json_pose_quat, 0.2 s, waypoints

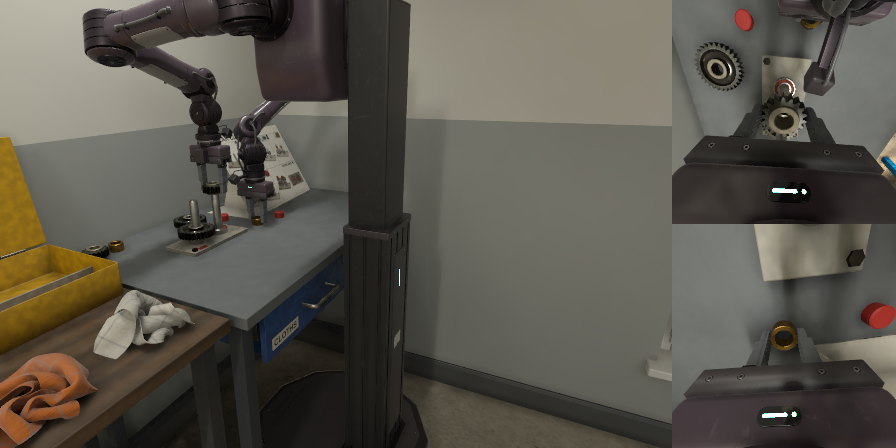R 354 -135 821, 0 0 -100, 100 -1 0, 37. L 393 4 949, 0 0 -100, -100 0 0, 60. Base. Camera -457 893 1237, 43 -84 -32, -89 -45 -1
{"right": {"position": [0.354, -0.135, 0.821], "rotation": [0.001, 0.710, 0.704, -0.001], "gripper": 0.037}, "left": {"position": [0.393, 0.004, 0.949], "rotation": [0.001, 0.708, -0.707, 0.002], "gripper": 0.060}, "base": [0.000, 0.000, 0.000]}

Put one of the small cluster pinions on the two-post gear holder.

{"right": {"gripper": 0.027}, "left": {"position": [0.393, 0.003, 0.945], "gripper": 0.050}}
